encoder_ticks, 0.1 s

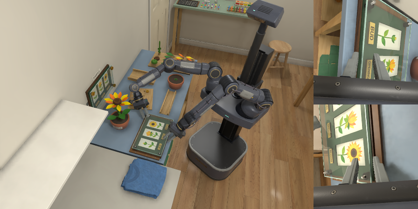R joints 43 71 48 41 -22 80 -41, 616 -347 50, 10 67 -74, 40 -71 -58, 28. L joints -38 70 -22 78 25 1 42, 641 -99 48, 60 -29 -75, 40 -70 59, 28. Torso joints 499. Base. Camera 1337 508 1335, -48 -50 -72, -73 68 2
2542,2860,2589,2517,1794,2955,1584,28,1615,2847,1798,2937,2330,2062,2526,28,499,0,0,2048

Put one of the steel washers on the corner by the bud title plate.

2538,2823,2593,2515,1808,2988,1599,28,1588,2795,1765,2967,2327,2131,2526,28,499,0,0,2048
